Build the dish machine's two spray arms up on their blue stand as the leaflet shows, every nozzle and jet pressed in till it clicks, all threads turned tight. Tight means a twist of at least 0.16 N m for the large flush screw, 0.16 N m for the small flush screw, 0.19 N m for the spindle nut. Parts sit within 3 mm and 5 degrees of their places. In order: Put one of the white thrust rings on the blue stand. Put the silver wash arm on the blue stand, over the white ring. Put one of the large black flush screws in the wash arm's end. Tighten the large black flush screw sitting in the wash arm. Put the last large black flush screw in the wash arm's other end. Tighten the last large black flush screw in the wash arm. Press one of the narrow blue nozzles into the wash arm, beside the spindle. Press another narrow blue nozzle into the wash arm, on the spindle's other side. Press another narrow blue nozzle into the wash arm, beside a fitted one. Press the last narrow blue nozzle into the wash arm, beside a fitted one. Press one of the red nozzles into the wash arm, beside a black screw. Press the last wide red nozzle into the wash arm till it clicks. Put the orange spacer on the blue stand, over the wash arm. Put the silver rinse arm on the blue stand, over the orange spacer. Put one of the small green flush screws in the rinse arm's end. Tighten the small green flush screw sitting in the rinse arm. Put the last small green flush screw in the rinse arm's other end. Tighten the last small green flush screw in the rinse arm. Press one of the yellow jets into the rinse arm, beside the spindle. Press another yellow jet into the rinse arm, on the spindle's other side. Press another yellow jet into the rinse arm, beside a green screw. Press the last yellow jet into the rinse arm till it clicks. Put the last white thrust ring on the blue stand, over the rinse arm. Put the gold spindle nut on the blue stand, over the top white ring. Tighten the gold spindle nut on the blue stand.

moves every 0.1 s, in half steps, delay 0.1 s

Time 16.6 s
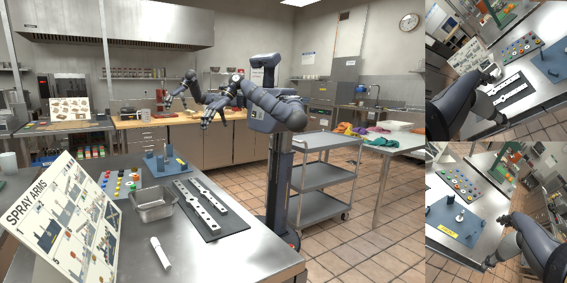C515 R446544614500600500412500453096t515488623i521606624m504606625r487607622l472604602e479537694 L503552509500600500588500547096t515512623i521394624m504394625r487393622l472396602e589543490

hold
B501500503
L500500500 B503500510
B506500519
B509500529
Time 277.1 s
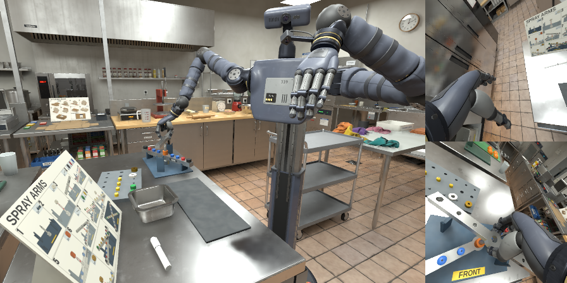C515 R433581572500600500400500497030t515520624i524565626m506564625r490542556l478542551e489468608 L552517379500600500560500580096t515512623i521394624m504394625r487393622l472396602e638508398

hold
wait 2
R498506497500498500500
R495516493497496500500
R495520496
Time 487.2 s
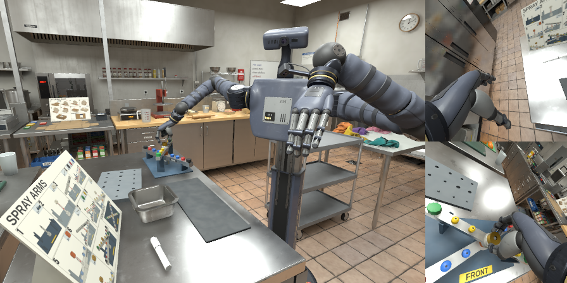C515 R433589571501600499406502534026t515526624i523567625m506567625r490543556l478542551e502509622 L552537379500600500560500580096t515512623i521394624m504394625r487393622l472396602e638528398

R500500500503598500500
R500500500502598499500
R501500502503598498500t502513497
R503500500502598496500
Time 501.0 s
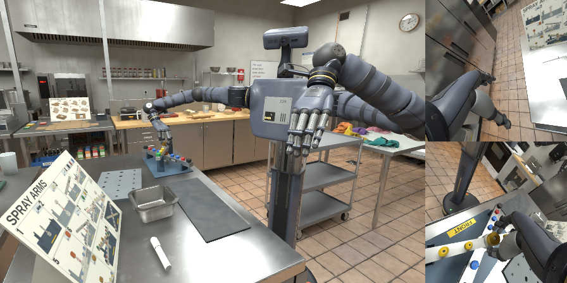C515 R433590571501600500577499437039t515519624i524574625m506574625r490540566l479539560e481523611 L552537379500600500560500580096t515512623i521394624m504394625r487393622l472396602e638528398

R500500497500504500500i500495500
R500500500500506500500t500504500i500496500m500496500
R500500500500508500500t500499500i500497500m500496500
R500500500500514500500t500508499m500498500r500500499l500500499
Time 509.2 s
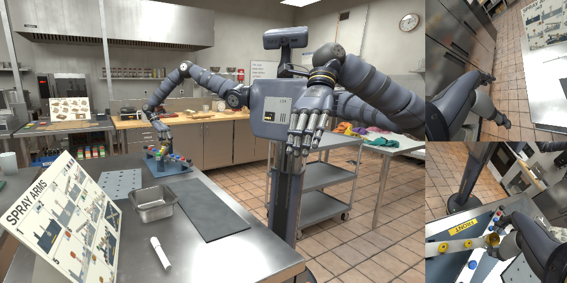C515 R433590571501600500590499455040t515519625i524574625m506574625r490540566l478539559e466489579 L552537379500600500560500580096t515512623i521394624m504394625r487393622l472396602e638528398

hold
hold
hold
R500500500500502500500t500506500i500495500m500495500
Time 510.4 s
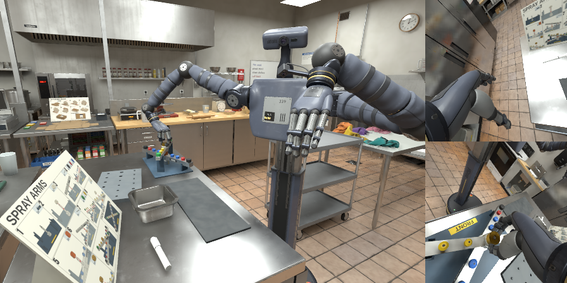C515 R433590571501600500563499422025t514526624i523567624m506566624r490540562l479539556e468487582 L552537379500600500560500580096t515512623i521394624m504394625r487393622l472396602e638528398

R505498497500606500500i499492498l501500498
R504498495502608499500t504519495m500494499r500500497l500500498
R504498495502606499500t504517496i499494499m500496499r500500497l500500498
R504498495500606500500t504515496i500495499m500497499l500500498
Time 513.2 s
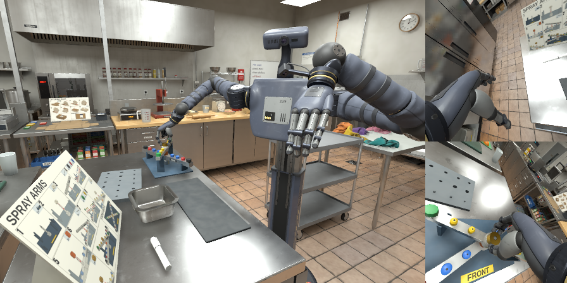C515 R433590571501600500401501513027t515525624i523567625m506567625r490543556l478542551e505506623 L552537379500600500560500580096t515512623i521394624m504394625r487393622l472396602e638528398

R498498497500512500500t505531489i499486496m500487495
R498498497500522500500t505534486i498484495m500485494
R498498497500534500500t506535486i498484495m500485494r500500499
R498498497500542500500i498484495l500500499
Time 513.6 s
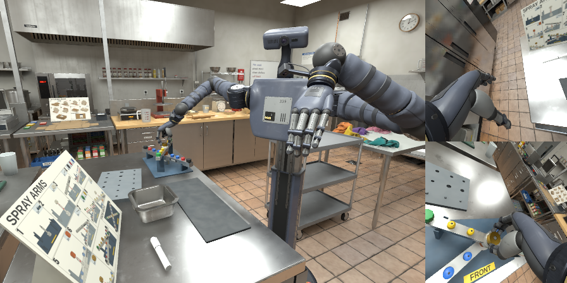C515 R433590571501600500404501528024t514527624i523566625m506566624r490543557l479542552e502508622 L552537379500600500560500580096t515512623i521394624m504394625r487393622l472396602e638528398

R498498497500544500500
R496498498502544499500m499484493
R496498498502544499500
R499498498501546502500
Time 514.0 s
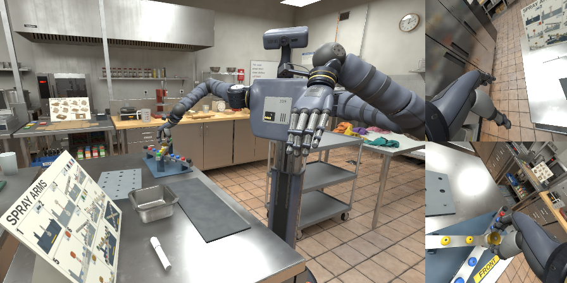C515 R433590571501600500420501561024t509527624i524565625m506567625r490543556l478542551e495511619 L552537379500600500560500580096t515512623i521394624m504394625r487393622l472396602e638528398

R497498500501546502500t513533487i497486495
R497498500500546500500
R498498501502546499500
R498498501502546499500t516533487e469522483
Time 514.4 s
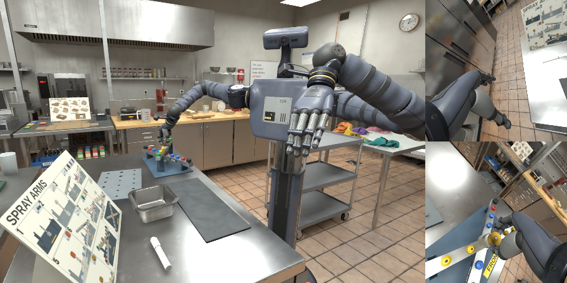C515 R432590570501600499441501581023t514528624i524564624m506567625r490543556l478542551e487514615 L552537379500600500560500580096t515512623i521394624m504394625r487393622l472396602e638528398

R501498502502546499500t510531488i498488496
R504498502500534500500
R504498502500516500500
hold
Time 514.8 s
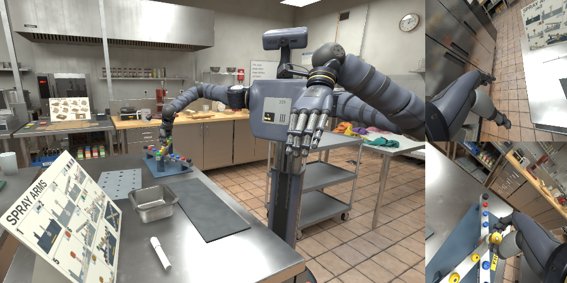C515 R432590570501600499461501592022t515528624i524562624m506568625r490543556l478542551e483517612 L552537379500600500560500580096t515512623i521394624m504394625r487393622l472396602e638528398

hold
R506498501500504500500
R505498504500520500500
R505498504502532499500m499481492
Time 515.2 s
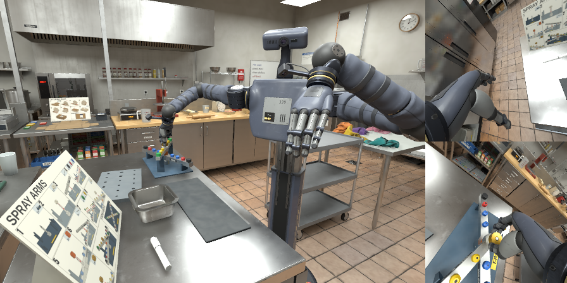C515 R432590570501600499466501594022t514528624i524562624m507569625r490543556l478542551e482517611 L552537379500600500560500580096t515512623i521394624m504394625r487393622l472396602e638528398

R507498503502524499500
R507498503
hold
R507498503500504500500
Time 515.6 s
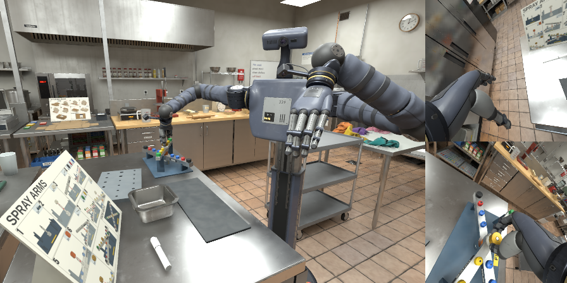C515 R432590570501600500475500597022t512528624i524562624m507569625r490543556l478542551e480518610 L552537379500600500560500580096t515512623i521394624m504394625r487393622l472396602e638528398

Rt513530488i498491497
R503498500500500500500
hold
Rt503523491i498492497m499479491
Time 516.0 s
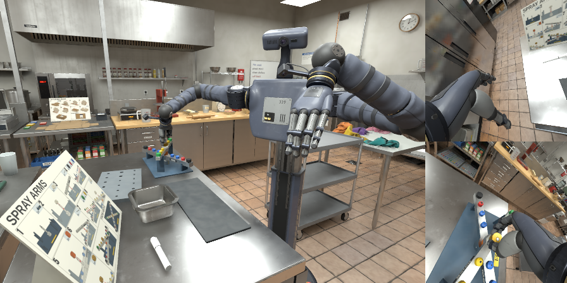C515 R431590571500600500475500597003t526545619i523558623m506566624r490543556l478542551e480518610 L552537379500600500560500580096t515512623i521394624m504394625r487393622l472396602e638528398

Rt493514494i499491497m499484494
Rt492508497i499491497m499485495
Rt492509497
R510498490t492510496i498490497m499484494 L507500495
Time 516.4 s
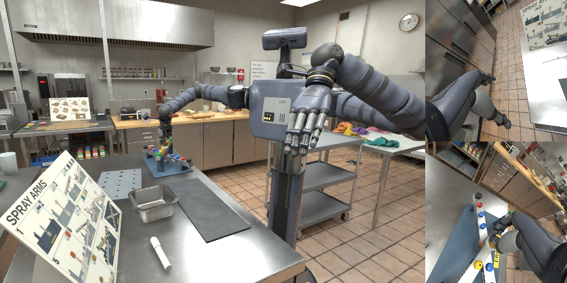C515 R431590571500600500476500597000t527551617i523558623m506564625r490543556l478542551e480518610 L551537380500600500560500580096t515512623i521394624m504394625r487393622l472396602e638528398

R510498490
Rt495507496i499491497
R513498494499502498500t494495501i500499499m500492496r500499502l500499501 L505502497
R515498494499506498500t491477505i501511501m501504499r500499503l501498505
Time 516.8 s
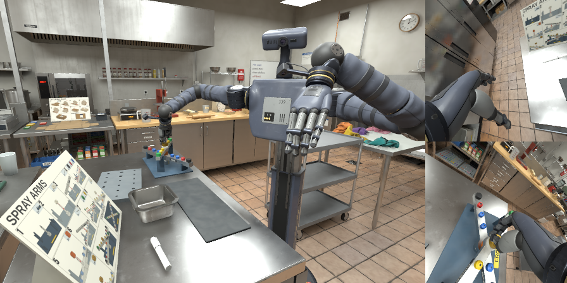C515 R431590572500600500477500597000t527550617i523558624m506564625r490542557l478541551e480518610 L552537380500600500560500580096t515512623i521394624m504394625r487393622l472396602e638528398

Rt490468506i501517502m501510500r500499506 L505502497
R514498492500502497500t488464507i501516502m500511500r500499505l501498507
R514502495500502497500t487465506m500509501
R511504495499502498500t486468504i500503500m500503500r500500502
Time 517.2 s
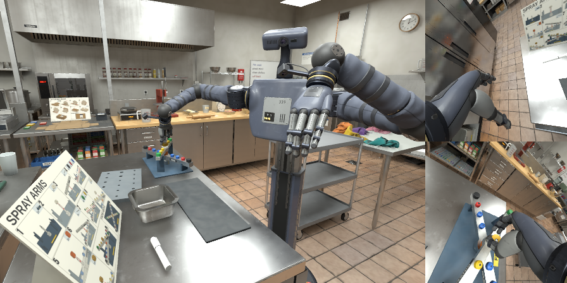C515 R432590571501600500480501598040t519520624i524575626m506574625r490541562l479539558e480518609 L552537379500600500560500580096t515512623i521394624m504394625r487393622l472396602e638528398

Rt494494501r500500502
R498494501t499506500i500499500m500499500r500500502
R498472501t501511500r500500502
R500446500500498500500
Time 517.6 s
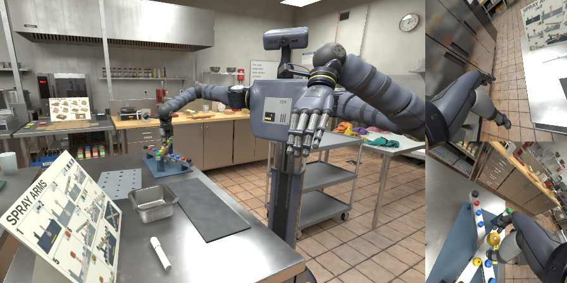C515 R432586571501600500481501598043t514517624i524575626m506575625r490541565l479539559e480518610 L552537379500600500560500580096t515512623i521394624m504394625r487393622l472396602e638528398

R502424499r500499501
R502410499500498500500r500499501e514482510
R500404500500496500500e510470503
R500406500e508462501
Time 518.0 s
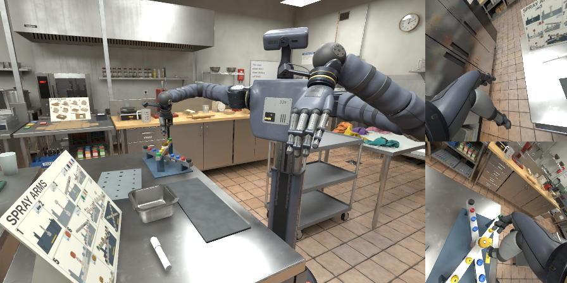C515 R433569571501600499478501598041t515519624i524575626m506575625r490540566l479539559e483514612 L552537379500600500560500580096t515512623i521394624m504394625r487393622l472396602e638528398

R500418500500498500500e508454497
R500436500500496500500e508452494
R500466500e505472497
R500490500
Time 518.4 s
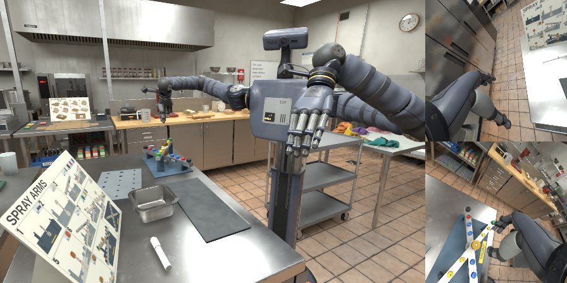C515 R433555571501600500476501597041t515519624i524575626m506575625r490540566l479539559e485506611 L552537379500600500560500580096t515512623i521394624m504394625r487393622l472396602e638528398

hold
hold
hold
hold
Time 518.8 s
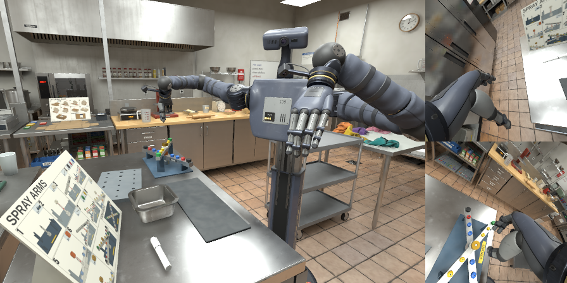C515 R432555571501600499476501597041t515519624i524575626m506575625r490540566l479539559e485506611 L552537379500600500560500580096t515512623i521394624m504394625r487393622l472396602e638528398

hold
hold
R501500502
hold
hold
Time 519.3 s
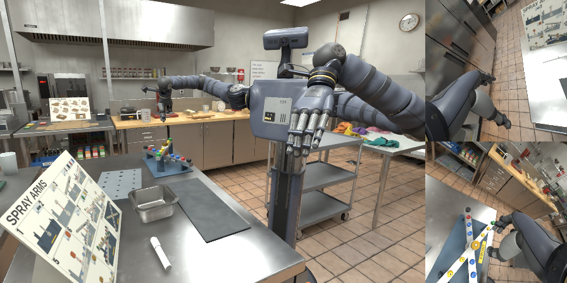C515 R433555571501600499476501597041t515519624i524575626m506575625r490540566l479539559e485506611 L552537379500600500560500580096t515512623i521394624m504394625r487393622l472396602e638528398

hold
hold
hold
hold
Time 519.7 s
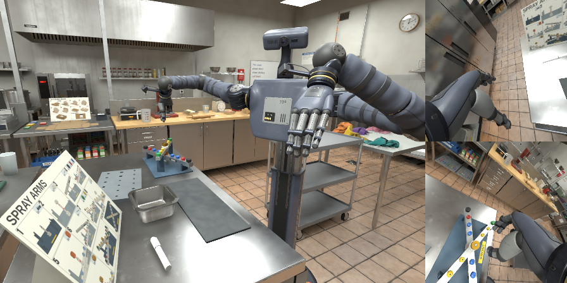C515 R433555571501600499476501597041t515519624i524575626m506575625r490540566l479539559e485506611 L552537379500600500560500580096t515512623i521394624m504394625r487393622l472396602e638528398

done
